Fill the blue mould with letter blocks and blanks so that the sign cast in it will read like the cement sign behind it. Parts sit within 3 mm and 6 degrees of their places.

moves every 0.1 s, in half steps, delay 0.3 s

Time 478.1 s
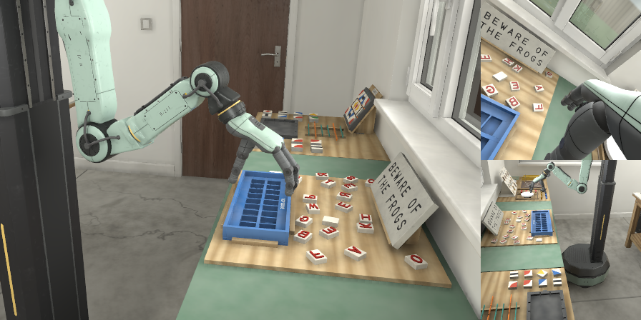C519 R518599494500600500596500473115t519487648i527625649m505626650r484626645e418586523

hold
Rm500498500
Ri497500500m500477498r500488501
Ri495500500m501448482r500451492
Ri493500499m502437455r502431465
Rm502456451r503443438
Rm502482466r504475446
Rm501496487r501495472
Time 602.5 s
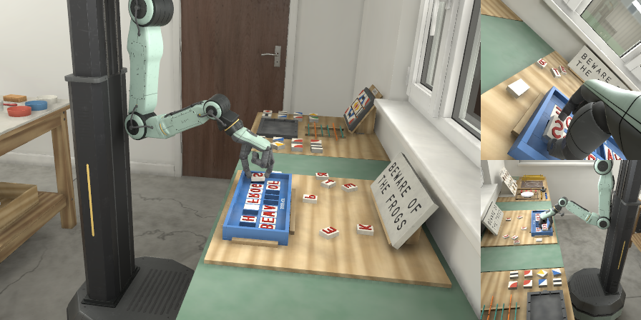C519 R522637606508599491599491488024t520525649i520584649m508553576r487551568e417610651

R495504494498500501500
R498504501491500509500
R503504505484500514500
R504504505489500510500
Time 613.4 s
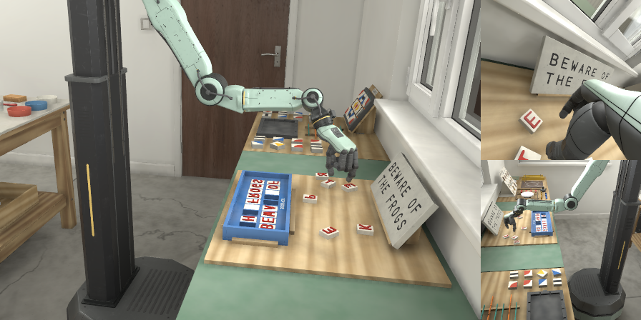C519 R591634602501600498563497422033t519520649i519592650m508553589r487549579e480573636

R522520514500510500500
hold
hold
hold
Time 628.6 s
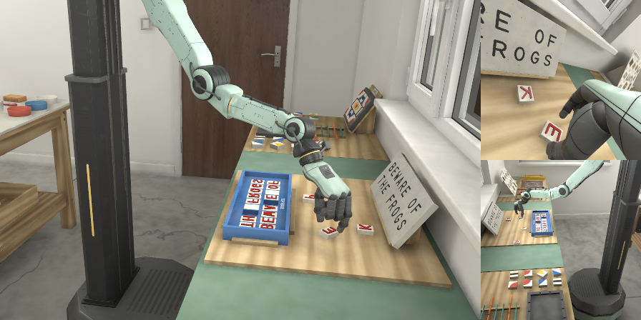C519 R568640526501600498558498419032t519521648i519591650m508553589r487548579e481562602

R502504499t500502500i500498500
R500520500t500505500i500494500
R500534500t500509500i500491500
R498526501t500510500i501490500
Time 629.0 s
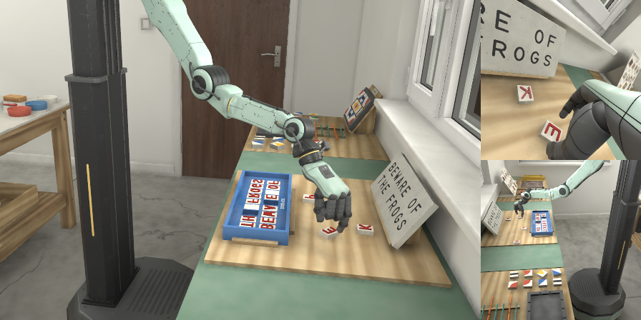C519 R568640526501600498558497419032t519521648i519591650m508553589r487548579e481562602

R500508500500502500500t500510500i500495500
Rt500503500i500495500
Rt500499500i500497500
Rt501502499i501493498m500500499r500500498
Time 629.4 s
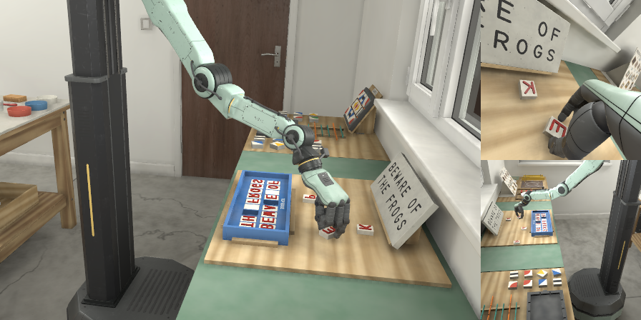C519 R568645526501600498558498419018t519530649i520582650m508553589r487548579e482560600

R498496501t501508498i501490497m500500496r500500496
R491478504500506500500t501510498
R480462509498514501500t501511498m500500496r500500496
R462462518496524500500m500500496r500500497
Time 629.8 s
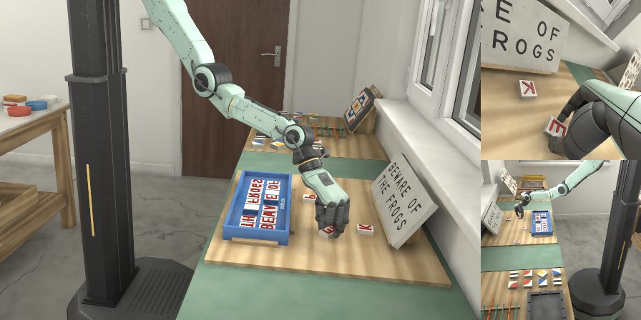C519 R568645526501600498558498418017t519530649i520579650m508553588r487548578e483560600

R449466522494532501500i501492498m500500496r500500497
R440468524495538503500i501491498m500500496r500501497
R425470529493550503500
R404476536492564506500m500500496r500501497
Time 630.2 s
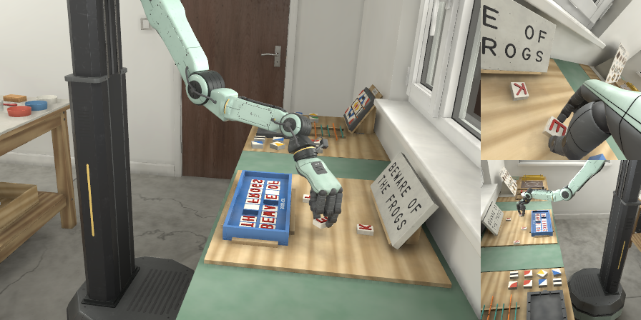C519 R561637529501600496546496411016t519531649i520579650m508553583r487548573e477567607

R394486541492562506500
R392496542494550507500m500501497r500501498
R391512541496532506500
R394524537r500502499
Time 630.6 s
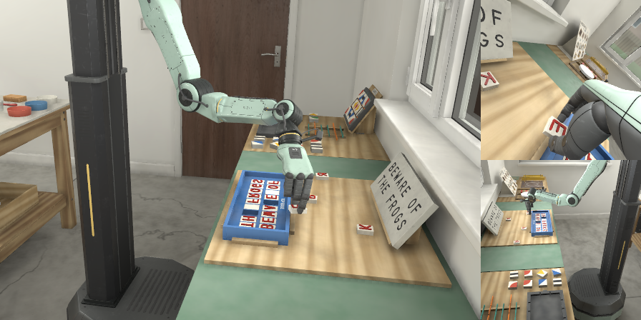C519 R543631536497599490507491401016t519531649i520579650m509553578r487549570e468575617

R413530532
R441528521
R472518511501502502500
R493508503
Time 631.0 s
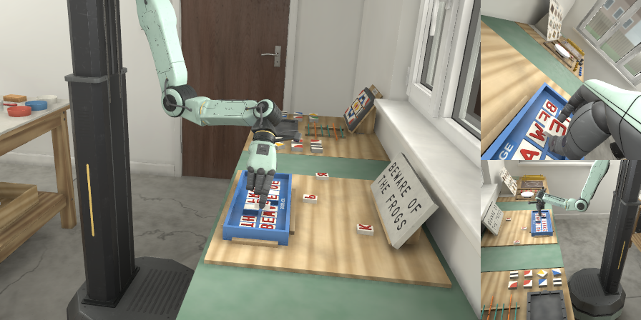C519 R520634544492599489488488401016t519531649i520579650m509554576r487551568e454582628

hold
hold
R497506499503500501500
R497512499504500500500
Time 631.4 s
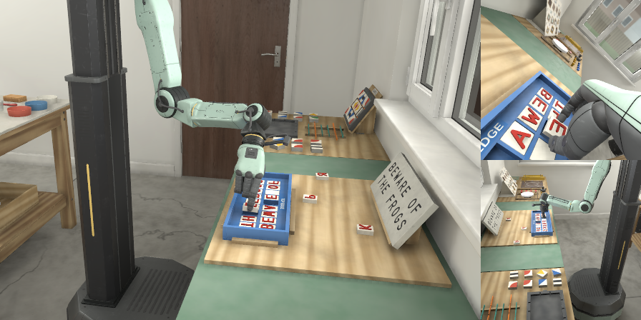C519 R514637546492599489488488401016t519531649i520579650m509554576r487552568e447584632

R503510501504500500500
R505506502504500498500
R502504499509500491500
R496504495515500484500
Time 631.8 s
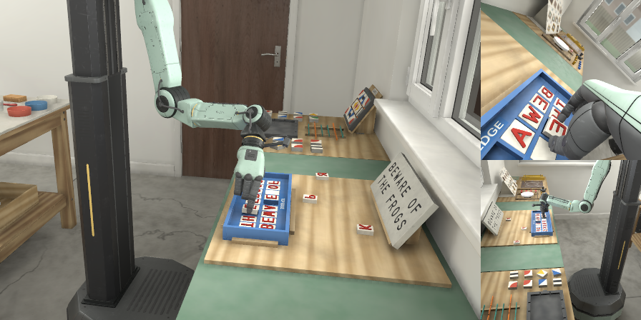C519 R514639546492599491488490401016t519531649i520579650m509554576r487552568e448584631

R496504497510500489500
hold
hold
R500500500502500499500t501507499i501493499
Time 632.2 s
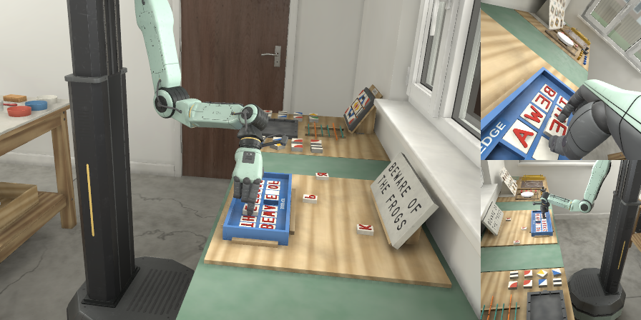C519 R514640546499600499487499401016t519531648i520579650m509554576r487552568e447584630

R497500499t500502500i500498500
Rt500499500i500500499
R499500498i500501500
Rt500499500i500501500
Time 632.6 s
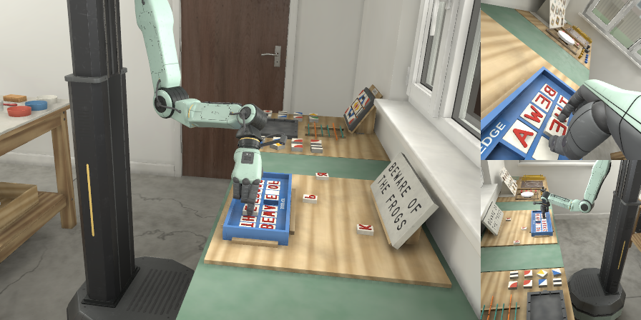C519 R514640546500600500487500401017t519531649i520580650m509554576r487552568e446584630

R500498500
R500490500t500497500i499504500
R500484500t500494500i499508500m500499504r500499503
R506478508t500492500i499510500m500499507r500497507
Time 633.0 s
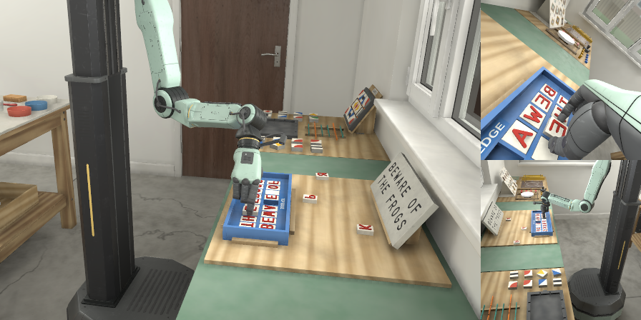C519 R514640546500600500487500401019t519529649i520581650m509554576r487552568e446584630

R517476521i500507500m500500507r500497508
R539478550m499500507r500499506
R562484579500498500500m499500506r500500505
R574490596500496500500m500499505r500500503
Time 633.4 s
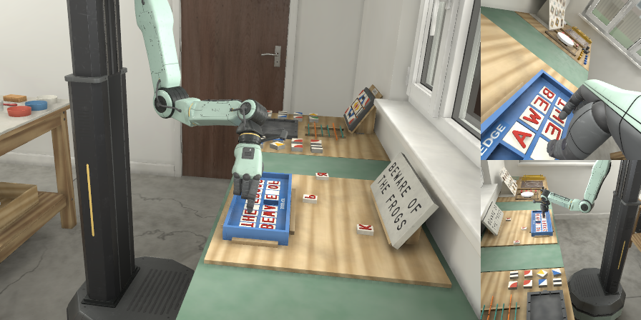C519 R515636547500600500487500401030t519523649i519590650m509553581r487549573e446584630

R580496604t501500500m500500502
R581500606500498500500m500500501r500500501
R581502606500496500500m500500501
R581502606
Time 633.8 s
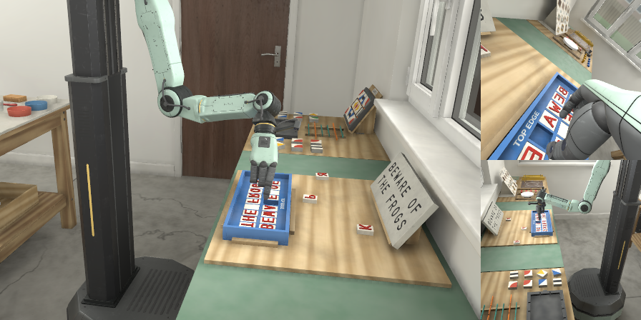C519 R529633565500600499489499401032t519521649i520592650m508552589r487549579e450584633

R583500605502498499500
R583500605502498499500
R583500605502496499500
R583500605
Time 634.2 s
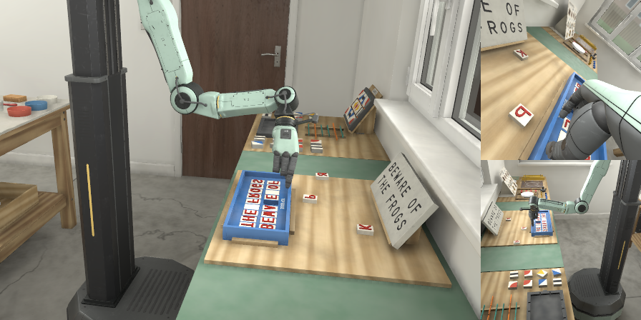C519 R547633588500600498490498400032t520521649i520592650m508552590r487549580e460582637

R579502602500498500500
R570510591500498500500
R562518579
R553522570502498499500
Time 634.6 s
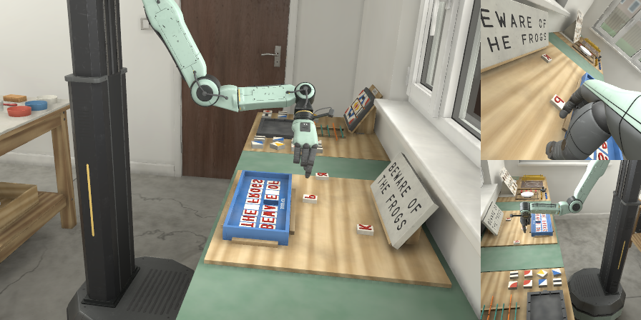C519 R565633612500600498492498400032t520521649i520592650m508552590r487549580e475576643

R542524555
R529522537502498499500
R514510516
hold
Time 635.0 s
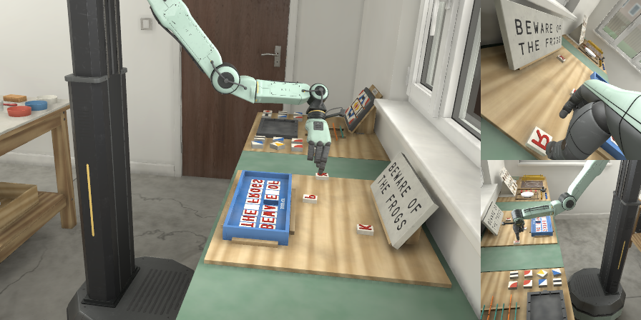C519 R578637629499600497493497400032t520521649i520592650m508552590r487549580e491566651

R497500499
hold
R500508500t500503500i500497500
R499526498t500507500i500494500
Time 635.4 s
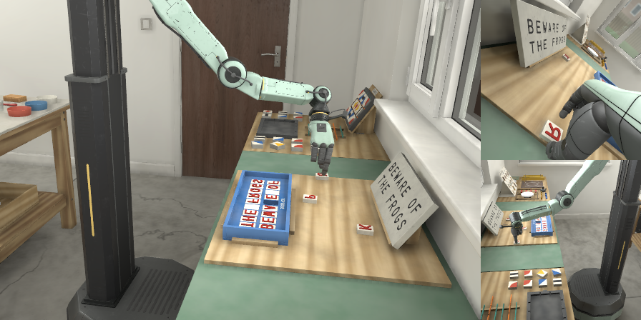C519 R581639632500600497494497400032t520521649i520592650m508552590r487549580e496561653

R499532498t500510500i500491500
R499518498t500511500i501490500
Rt500500499i500499500
Rt500504499i500495499m500500499r500500499
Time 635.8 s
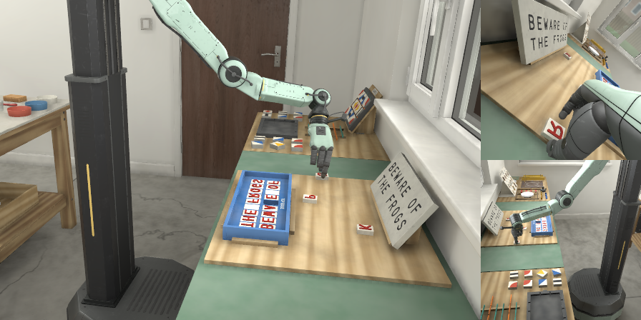C519 R580643632500600498494498400026t520525649i520588650m508552590r487549580e497561653

Rt501508498i501492498m500500496r500500496
Rt500510498i501490498
R501494497500498500500m500500496r500500496
R499476494500490500500m500500496r500500497
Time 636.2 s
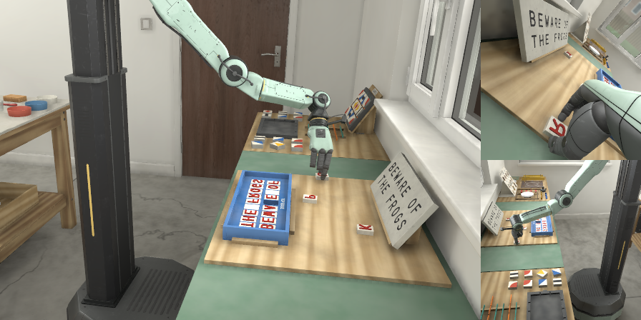C519 R580644632500600498494498400017t520531648i520581650m508552589r487549579e497560653

R497462484500482500500t501509498m500500496r500500497
R493464472498472501500m500500496r500500497
R493470466498464501500m500500496r500501497
R492472464498460501500
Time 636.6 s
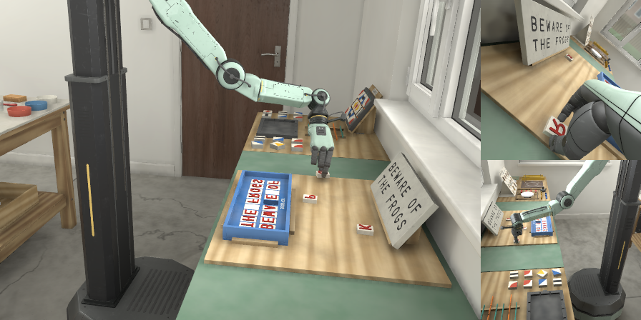C519 R580641631500600498499498400015t519532648i520581650m508552583r487549574e495562653

R492476460498454501500i501491498m500500497r500501497
R489480450497446499500
R486482447497442499500m500501498r500501498
R485488450497444499500
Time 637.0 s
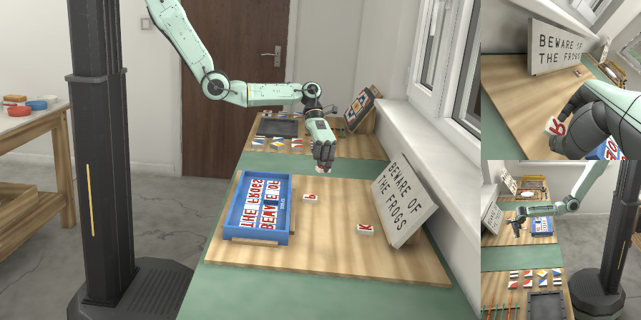C519 R579634623500600497527497404015t519532648i520581650m508552579r487550571e483571648

R485496454497448499500m500501499r500502499
R483500455497448499500
R484502457497450499500
R481502460499452498500
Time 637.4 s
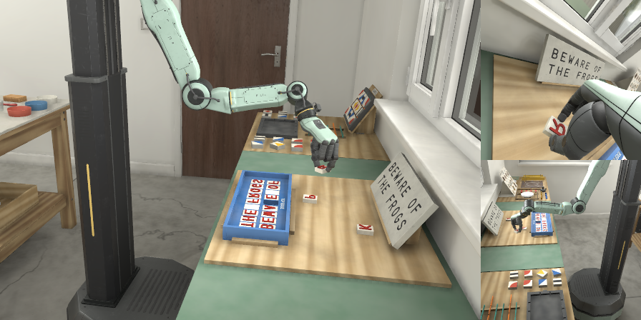C519 R576631612501600495565496424015t519532648i520581650m508553576r487551568e468579642

R480500463499454498500
R480500463497456499500
R479500461497456499500
R476500463499454498500
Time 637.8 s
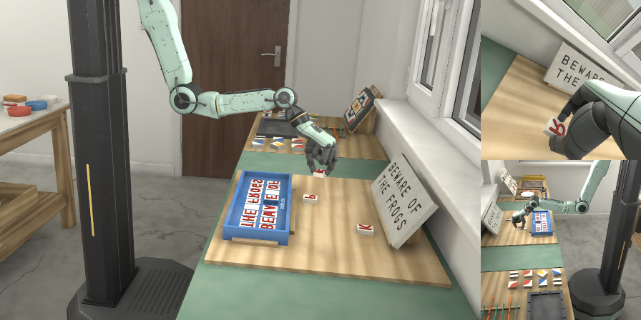C519 R572631603504600495589494454016t519532648i520581650m508554576r487552567e459582637

R474500464500454500500
R472500464500454500500
R469500464499452498500
R467500463499450498500
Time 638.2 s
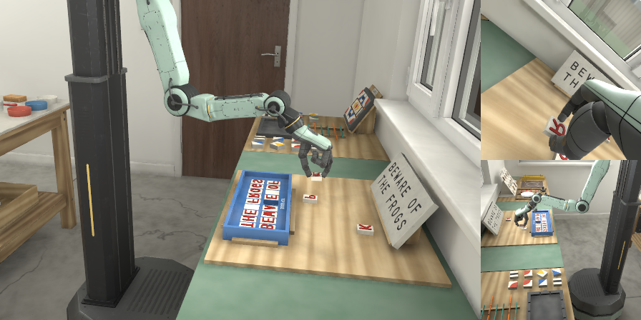C519 R567631595506600496599493487016t519532648i520581650m508554576r487552567e455583633

R467500463499448498500
R459500460499444498500
R454500458500440500500
R448500456500436500500
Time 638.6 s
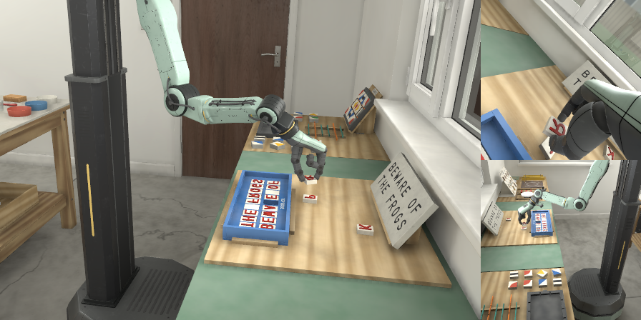C519 R560631587509600498597492525016t519532648i520581650m508554576r487552567e456581626

R442500452500432500500
R436502453500428500500
R437508455500430500500
R437516457501434502500
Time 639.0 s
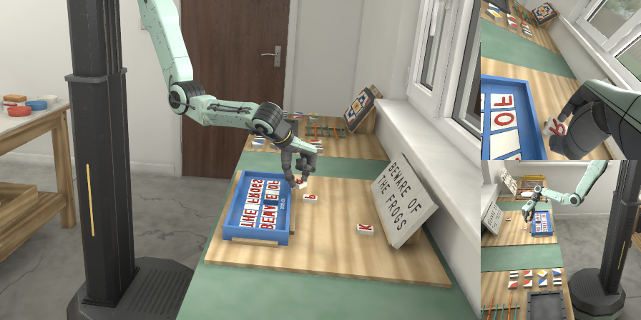C519 R550631578512599502575490566016t519532648i520581650m508554576r487552567e461577614

R442522461501440502500
R455524470501452502500
R469522481499466503500
R485512492499482503500
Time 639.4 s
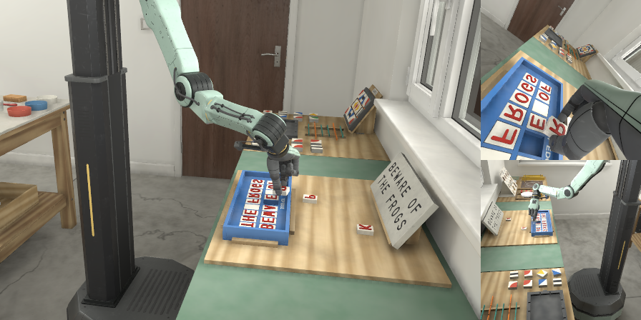C519 R536633568512599508532488594016t519532648i520581650m508554576r487552567e468567599

hold
hold
R498500501499500503500
R498502501
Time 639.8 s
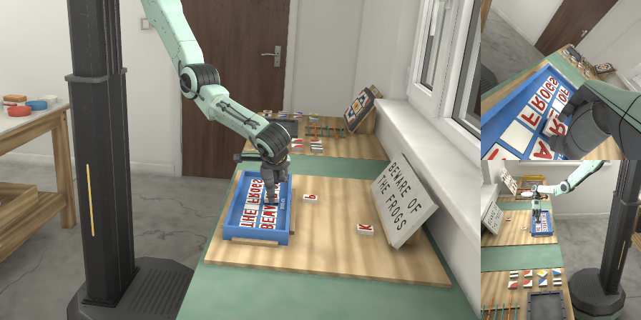C519 R530637564510599511512488599016t519532648i520581650m508554576r487552567e474559590

R501510502499500503500
R500514500499502503500
R496510497
R496504495496500502500
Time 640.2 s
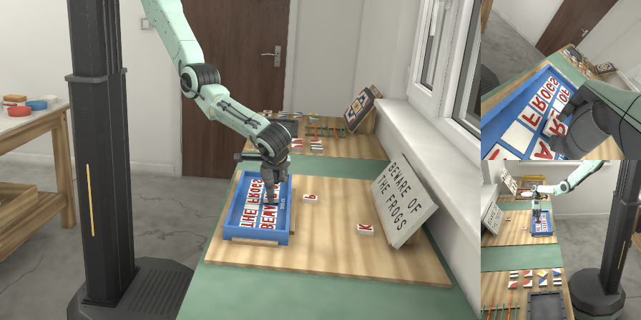C519 R530637564508599511512488599016t519532648i520581650m508554576r487552567e474559590

R500504500489500510500
R504504505484500514500t502506499i501491498
R504504503491500509500
R500502500497500504500
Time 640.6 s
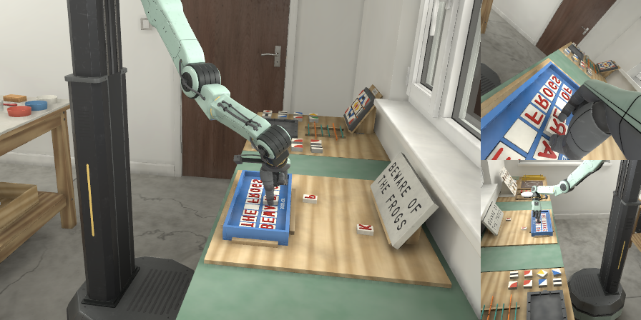C519 R530639564506599508513491599015t519534648i520582650m508554576r487552567e474558590

hold
hold
R500500500t501504499i501493499
R501500502499500503500t500501500i500498500
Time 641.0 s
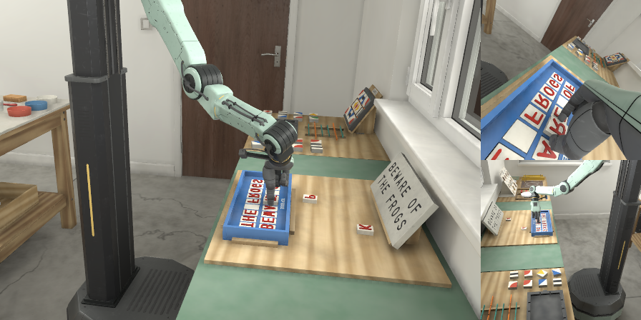C519 R530640564500600502513498599015t519534648i520582650m508554576r487552567e475560593

Rt500499500i500501500
R500500500500500500500
Rt500499500i500502500
R501500502t500498500
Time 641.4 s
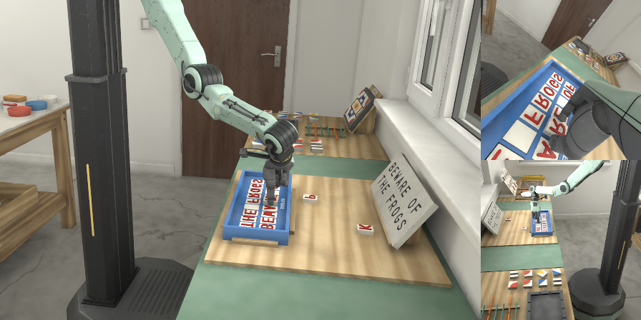C519 R530640564499600502513499599016t519533648i520582650m508554576r487552567e476560593

R501492502t500495500i499505500
R501480502t500489500i499510500m500499505r500498504
R505448497500508500500t500487501i499512500m500498508r500497508
R513416490500520500500t500488501i500509500m500498509r500497508
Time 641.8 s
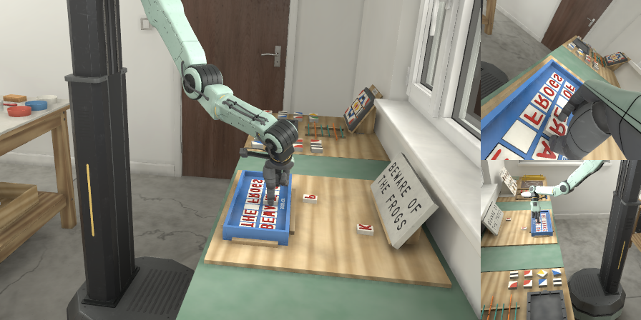C519 R530639564499600502513498599017t519532648i520583650m508554576r487552567e476560593

R526402479500540500500m500500507r500499506
R540398468500558500500m500501505r500499504
R546406463502562499500r500500503
R546418463502554499500m500500502
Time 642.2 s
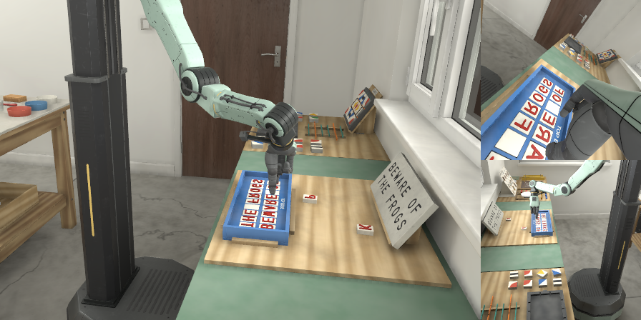C519 R532626563500600501524499597037t519517649i519596650m508551585r487549576e473562595

R538448469502532499500
R529478477500510500500
R520496486500484500500
R514498491499462498500
